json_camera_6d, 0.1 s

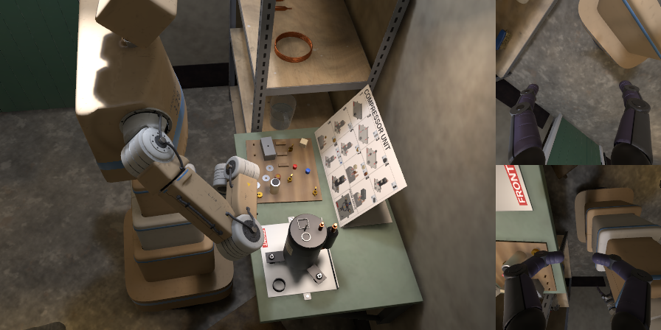R -74 129 1430, -5 39 92, -100 4 -7, 40, tips 0 -28 130, 0 28 130. L -349 -156 1923, 2 48 88, -55 74 -40, 126, tips 0 74 146, 0 -73 147. Base. Camera 2181, 4 -55 -84
{"right": {"position": [-0.074, 0.129, 1.430], "rotation": [0.067, 0.919, -0.388, -0.997, 0.042, -0.071], "gripper": 0.040, "thumb": [0.000, -0.028, 0.130], "index": [0.000, 0.028, 0.130]}, "left": {"position": [-0.349, -0.156, 1.923], "rotation": [0.837, 0.472, -0.276, -0.547, 0.737, -0.397], "gripper": 0.126, "thumb": [0.000, 0.074, 0.146], "index": [0.000, -0.073, 0.147]}, "base": [0.000, 0.000, 0.000]}

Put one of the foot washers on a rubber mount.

{"right": {"position": [-0.075, 0.129, 1.429], "rotation": [0.067, 0.919, -0.388, -0.997, 0.043, -0.070], "gripper": 0.039, "thumb": [0.000, -0.028, 0.130], "index": [0.000, 0.027, 0.130]}, "left": {"position": [-0.350, -0.156, 1.923], "rotation": [0.837, 0.472, -0.277, -0.546, 0.737, -0.397], "gripper": 0.126, "thumb": [0.000, 0.075, 0.146], "index": [0.000, -0.074, 0.147]}, "base": [0.031, 0.011, 0.113]}
